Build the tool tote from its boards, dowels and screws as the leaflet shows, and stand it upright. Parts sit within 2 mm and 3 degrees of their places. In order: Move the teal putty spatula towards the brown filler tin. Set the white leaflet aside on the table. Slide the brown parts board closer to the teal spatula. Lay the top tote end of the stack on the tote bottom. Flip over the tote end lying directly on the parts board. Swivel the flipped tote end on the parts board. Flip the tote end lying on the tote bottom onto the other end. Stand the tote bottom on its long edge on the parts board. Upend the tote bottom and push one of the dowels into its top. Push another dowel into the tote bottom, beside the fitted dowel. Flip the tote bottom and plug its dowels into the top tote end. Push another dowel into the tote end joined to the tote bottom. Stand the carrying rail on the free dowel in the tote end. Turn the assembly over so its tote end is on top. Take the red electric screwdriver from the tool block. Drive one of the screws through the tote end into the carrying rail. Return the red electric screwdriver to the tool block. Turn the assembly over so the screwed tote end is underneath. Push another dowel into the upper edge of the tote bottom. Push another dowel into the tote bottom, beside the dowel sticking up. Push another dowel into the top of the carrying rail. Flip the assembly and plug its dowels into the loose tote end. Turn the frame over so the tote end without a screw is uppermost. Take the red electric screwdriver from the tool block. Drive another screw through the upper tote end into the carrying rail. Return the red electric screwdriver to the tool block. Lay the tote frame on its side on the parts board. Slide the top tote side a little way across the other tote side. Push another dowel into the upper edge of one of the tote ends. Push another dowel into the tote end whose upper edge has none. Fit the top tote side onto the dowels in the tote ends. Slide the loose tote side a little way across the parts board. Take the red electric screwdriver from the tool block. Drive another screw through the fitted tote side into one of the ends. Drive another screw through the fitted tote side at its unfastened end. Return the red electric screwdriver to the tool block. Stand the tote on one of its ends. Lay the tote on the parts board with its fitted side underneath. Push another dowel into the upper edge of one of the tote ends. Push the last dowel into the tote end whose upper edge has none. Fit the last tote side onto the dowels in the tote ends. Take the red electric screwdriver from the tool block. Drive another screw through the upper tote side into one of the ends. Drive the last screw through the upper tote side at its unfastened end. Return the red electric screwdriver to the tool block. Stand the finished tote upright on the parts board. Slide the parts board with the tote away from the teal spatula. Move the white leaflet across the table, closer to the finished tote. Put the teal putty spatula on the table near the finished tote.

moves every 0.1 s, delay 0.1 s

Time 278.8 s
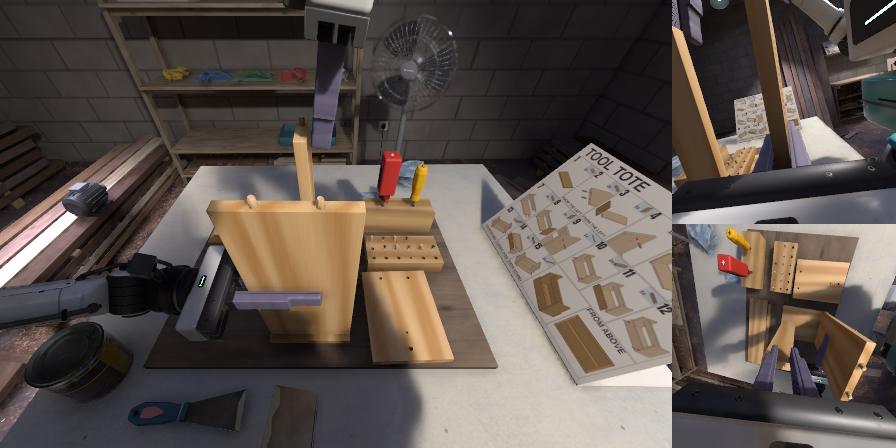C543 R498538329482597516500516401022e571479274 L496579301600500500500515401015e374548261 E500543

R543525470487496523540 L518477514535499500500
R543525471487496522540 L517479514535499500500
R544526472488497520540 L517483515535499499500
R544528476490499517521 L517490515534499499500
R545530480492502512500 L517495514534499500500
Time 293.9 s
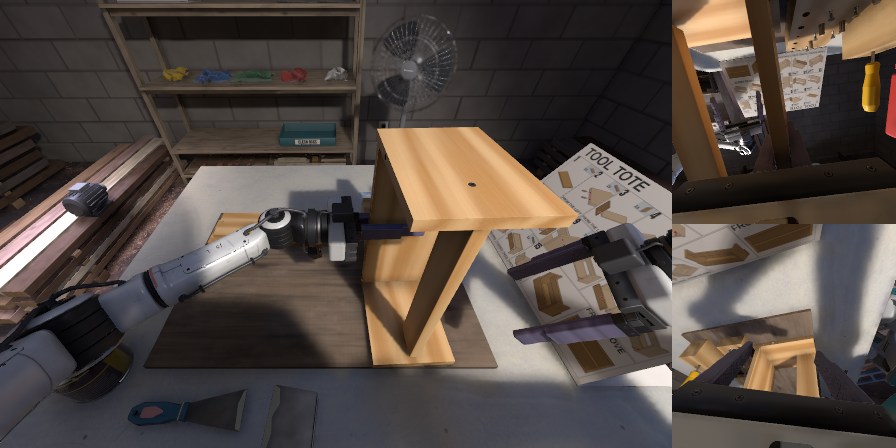C543 R576598306451585520462500408115e639542223 L541582337600501505495501600015e417580284 E500543

L498501504
L498500505
L498501505
L498501505500500501500
L499500503
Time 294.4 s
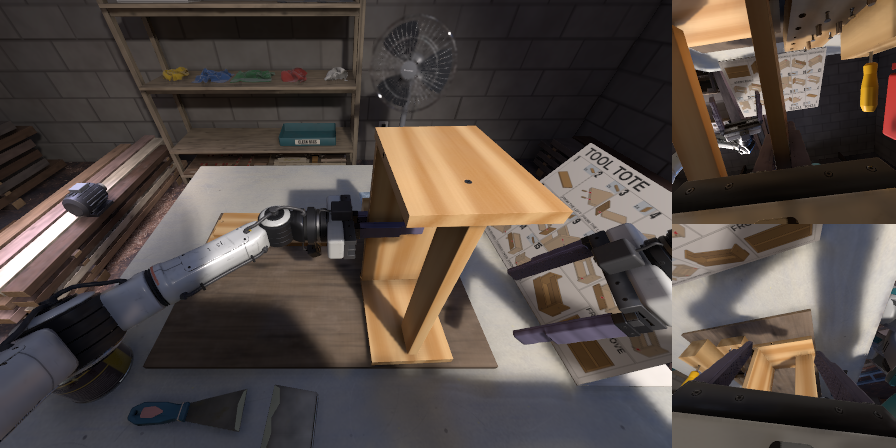C543 R576598306451585520462500408115e639542223 L540582338600501504496501600015e418580284 E500543

L500501503
L501501501
L502501501
L503501502
L504500501
L504501500
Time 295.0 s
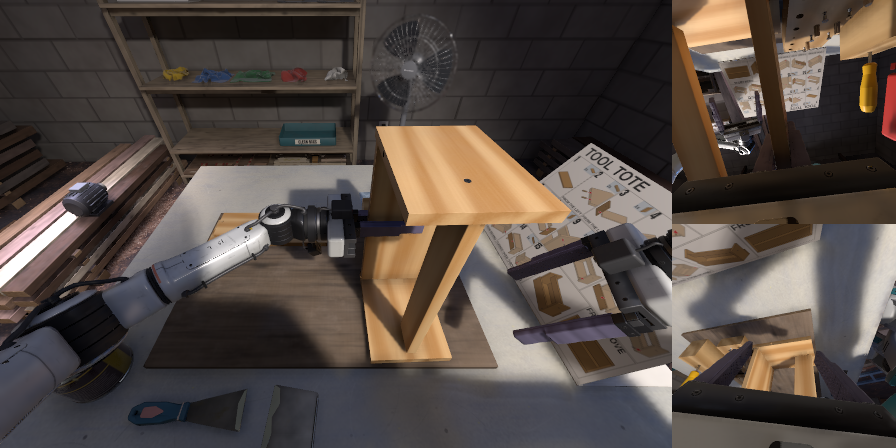C543 R576598306451585520462500408115e639542223 L541582339600501504496501600015e419579285 E500543

L504501500
L504500498
L504501497
L503500496
L502500496
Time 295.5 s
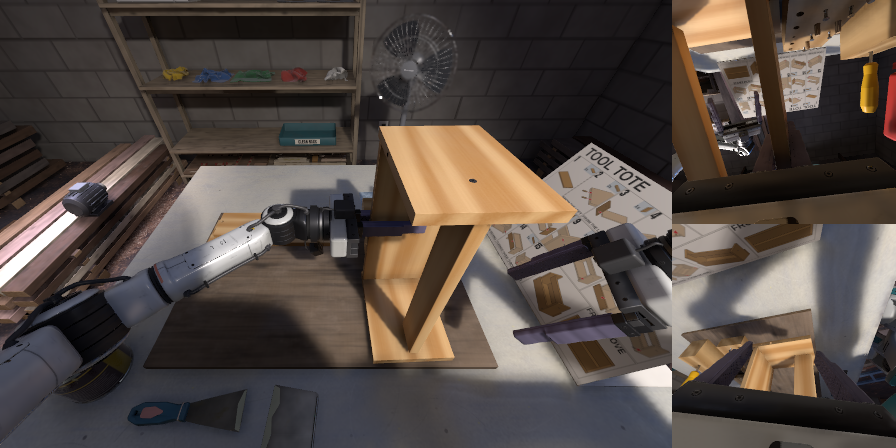C543 R576598306451585520462500408115e639542223 L542582339600501504496501600015e419579285 E500543

L501500495
hold
L499501496
L499501497499501500500
L499501498
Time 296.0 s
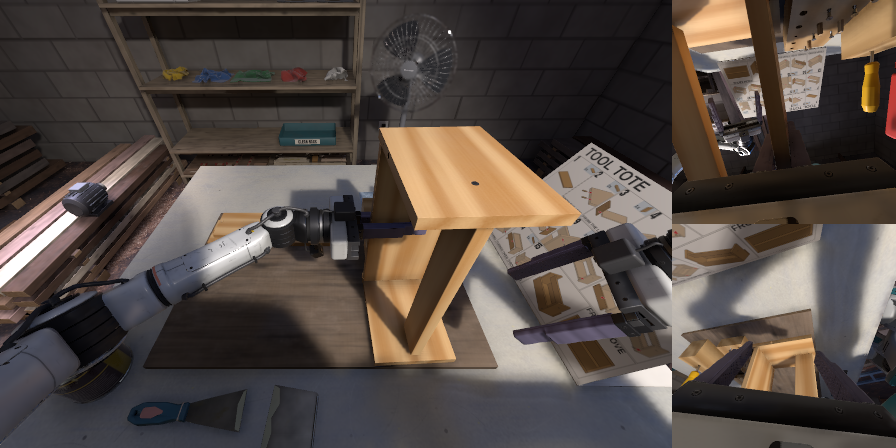C543 R576598306451585520462500408115e639542223 L542582338600501505495500600015e418580284 E500543

L499501498499502500500
L498500498499503500500
L498500499
L498501501
L498500502
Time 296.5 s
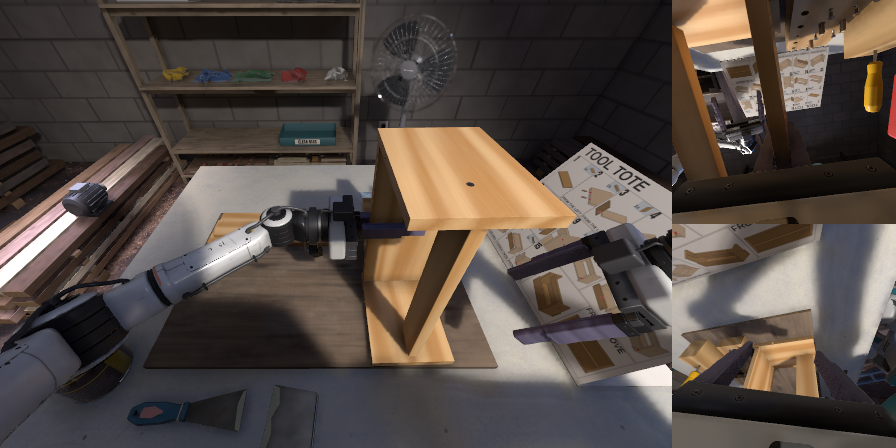C543 R576598306451585520462500408115e639542223 L541582337600501503497501600015e419580284 E500543

L498500503
L498500504
L498501504
L498501505500498501500
L498500506500496501500
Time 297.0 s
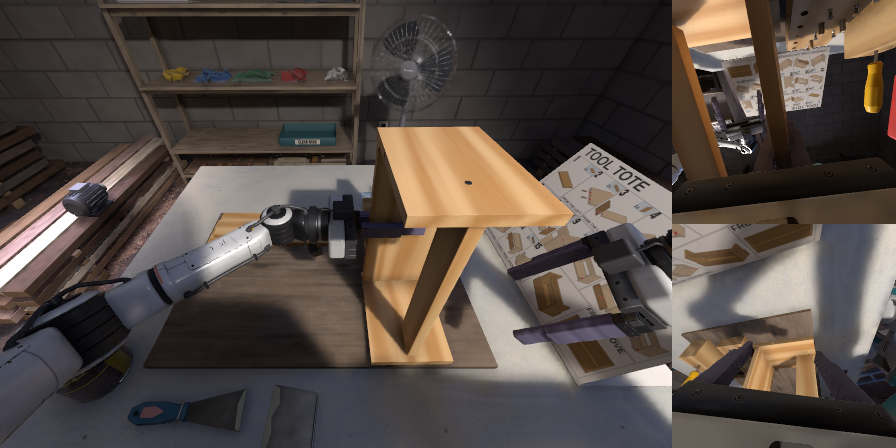C543 R576598306451585520462500408115e639542223 L541582338600501502498501600015e419580285 E500543

L499500504
L500500501
L500501499499502500500
L501500498499503500500
L501500497499501500500
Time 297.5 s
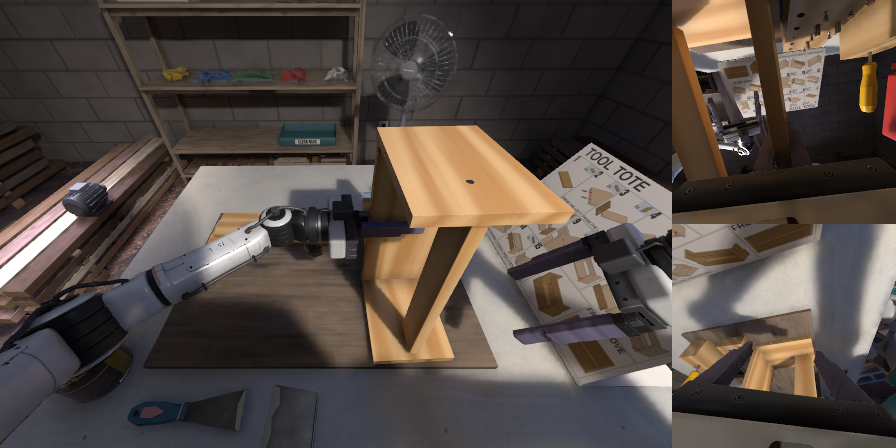C543 R576598306451585520462500408115e639542223 L541582339600501505495501600015e419580284 E500543

L502500497
L502500496499499501500
L501500496499498500500
L501500497
L501501498499502500500
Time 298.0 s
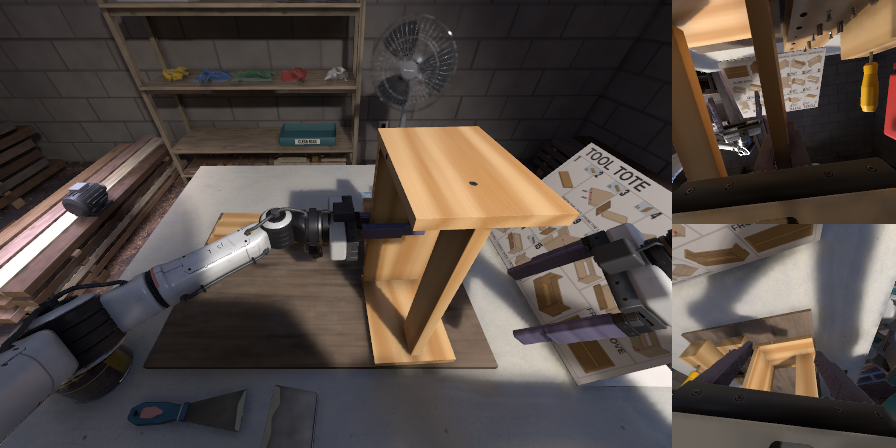C543 R576598306451585520462500408115e639542223 L541582338600501506494501600015e418580284 E500543

L501501499499504500500
L500500500
L499500501
L499501502
L499500503
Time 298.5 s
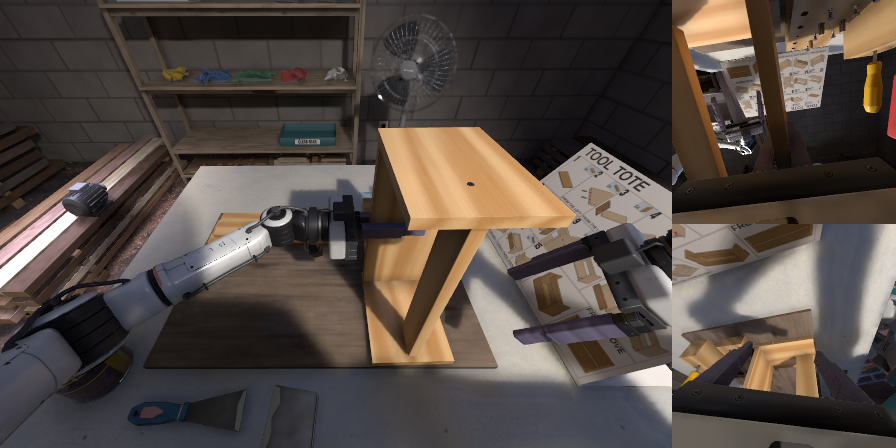C543 R576598306451585520462500408115e639542223 L541582337600501503497501600015e419580284 E500543

L498500504
L499500505499497500500
L499500506500496501500
L499500503
L500500501499501500500
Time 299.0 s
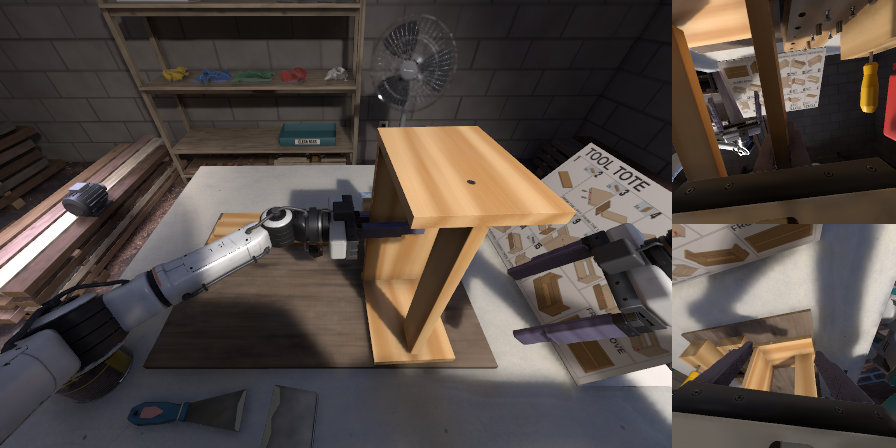C543 R576598306451585520462500408115e639542223 L541582338600501505495501600015e419580284 E500543

L500501499499503500500
hold
L501500498499499501500
L501500497
L500500497499498500500
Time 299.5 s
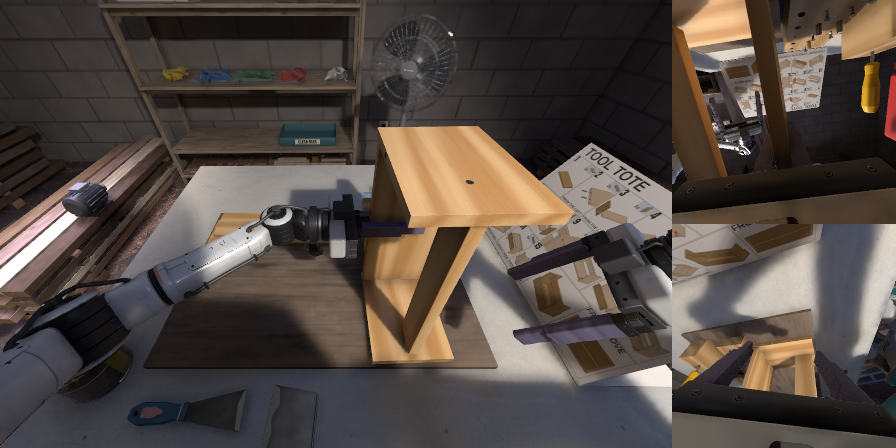C543 R576598306451585520462500408115e639542223 L541582338600501504496501600015e419580284 E500543

hold
L500501498499500500500
L500500497499502500500
L500500497499503500500
L500500499
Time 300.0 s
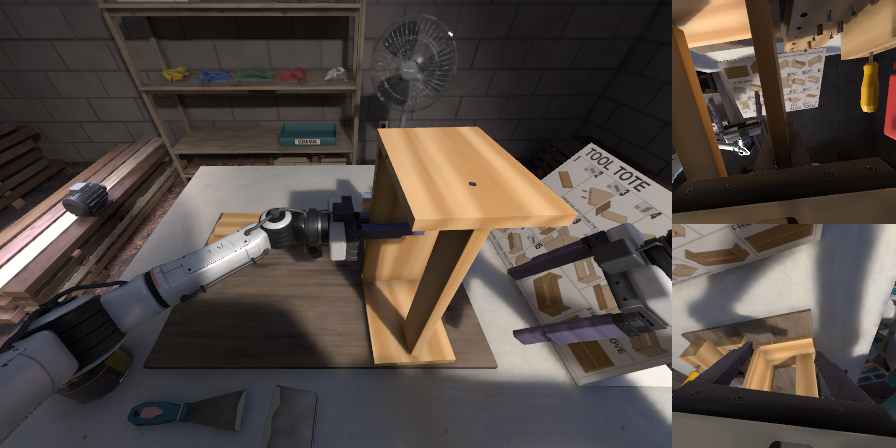C543 R576598306451585520462500408115e639542223 L541582338600501505495501600015e418580284 E500543

L499500501
L498500502
L498500504499499501500
L498500505499498501500
L498500507500497501500
